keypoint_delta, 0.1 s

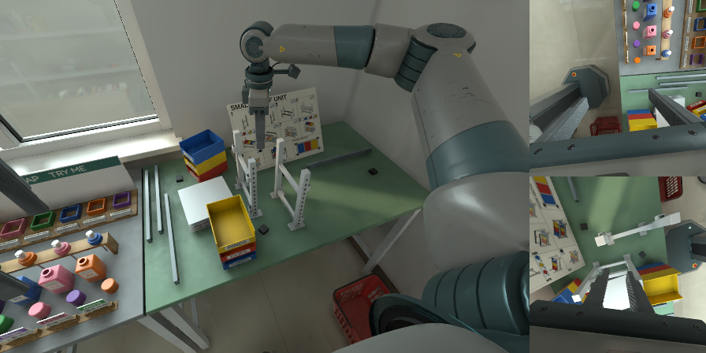R -11 400 556, 0 100 -1, -2 -1 -100, 36. L -340 294 161, 0 100 0, -43 0 90, 128. Base. Head -26 45. Camera 702, 0 71 71, 100 0 0

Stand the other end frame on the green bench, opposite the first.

R489499503512499499488499502 L500500500
